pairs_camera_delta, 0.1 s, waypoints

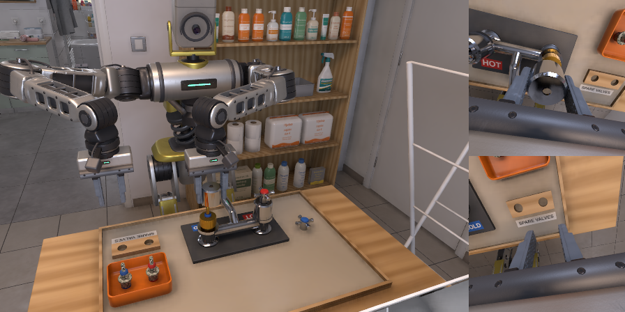R -287 99 781, -2 90 44, -94 13 -31, 36. L -56 95 798, -2 89 45, -94 13 -31, 49. Base. Camera 1437, 2 -90 -44

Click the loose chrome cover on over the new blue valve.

R: position x=+0 y=+0 z=+0 | L: position x=-8 y=+0 z=+0 rotation rx=-0.2 ry=+0.0 rz=+0.3 grip=-10 | base forward=+1 left=+0 turn_left=+0.0
